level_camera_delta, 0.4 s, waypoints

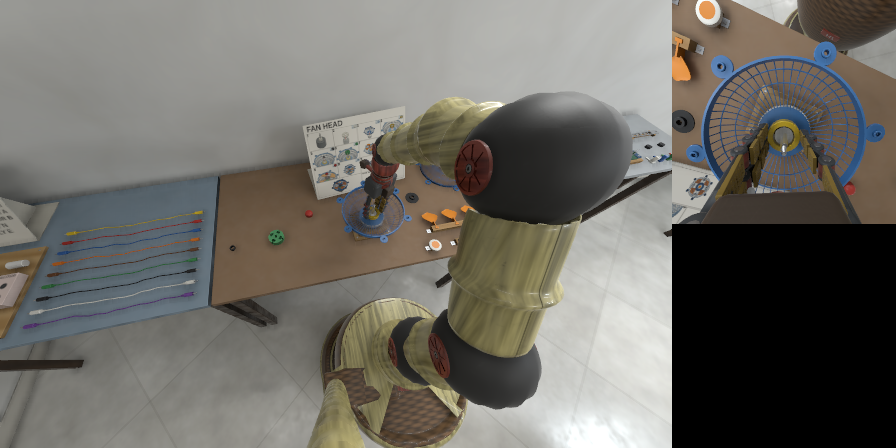R 137 678 466, 0 100 0, -79 0 -61, 50. Base. Camera 789, 0 86 51, 100 0 0

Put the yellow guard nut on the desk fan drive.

R500500500500500500511
